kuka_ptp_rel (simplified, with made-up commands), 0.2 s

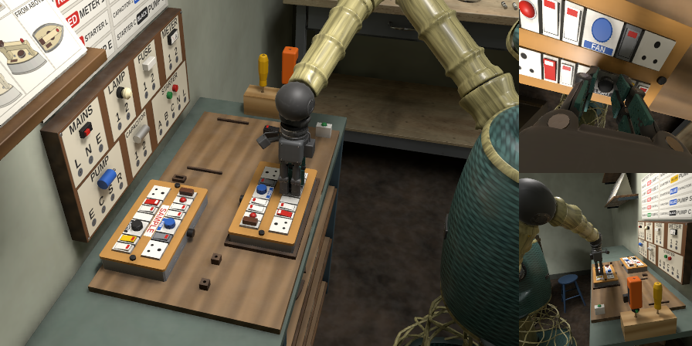R joints 132 32 58 123 -62 -67 74, 570 -48 86, 0 0 -100, 2 -100 0, 33. Torso joints 468. Camera 329 1011 965, 23 -75 -62, -96 -29 -1

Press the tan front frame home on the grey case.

; hold
